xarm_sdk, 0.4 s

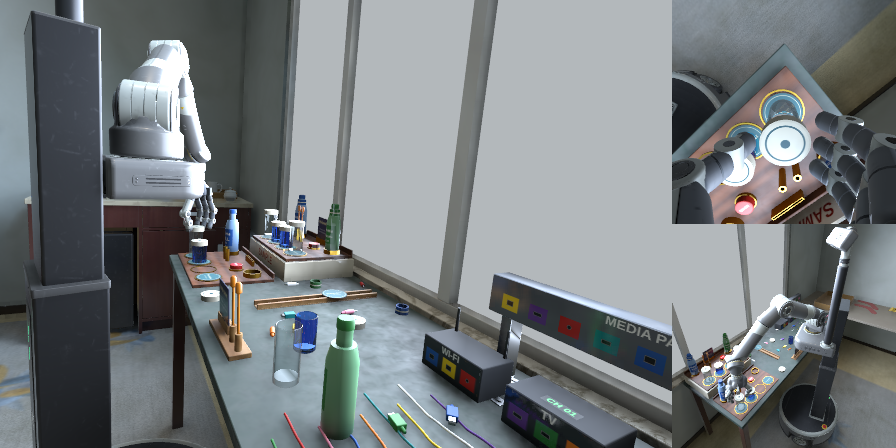R 391 543 142, 3 2 -100, 85 52 3, 64, tips 0 -44 175, 30 42 178, 0 44 178, -30 42 178. Base. Camera -201 -937 421, 66 73 -15, 75 -66 8
arm.set_servo_cartesian([391.3, 542.5, 142.4, 178.2, -0.1, 121.6])
arm.set_gripper_position(359)
arm.move_thumb(0.0, -44.0, 175.5)
arm.move_index(30.3, 42.4, 178.1)
arm.move_middle(0.0, 43.5, 178.4)
arm.move_ring(-30.3, 42.1, 177.7)
base.move(0.0, 0.0, 0.0)

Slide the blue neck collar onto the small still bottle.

arm.set_servo_cartesian([393.3, 529.5, 163.8, 178.2, -0.1, 122.3])
arm.set_gripper_position(308)
arm.move_thumb(0.0, -41.1, 176.0)
arm.move_index(30.3, 37.8, 178.1)
arm.move_middle(0.0, 38.6, 177.9)
arm.move_ring(-30.3, 37.9, 177.7)
